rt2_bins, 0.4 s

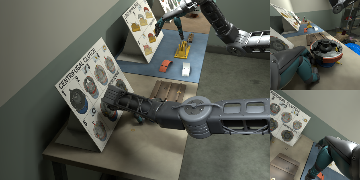R 574 -277 260, 0 0 -100, 100 0 0, 96, tips 15 -12 123, 21 106 124, 4 106 125, -13 107 122. L 587 23 -3, -45 -5 -89, -12 99 1, 7, tips 17 -31 107, 18 -63 108, 6 -43 74, -10 -40 66. Base. Camera 290 990 802, 28 -79 -55, -94 -34 1

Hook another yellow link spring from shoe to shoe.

0 128 128 128 128 128 128 0 128 128 128 128 128 128 128 128 128 128 128 128 128 128 128 128 128 128 255 128 127 128 129 132 128 128 128 128 128 128 128 128 128 128
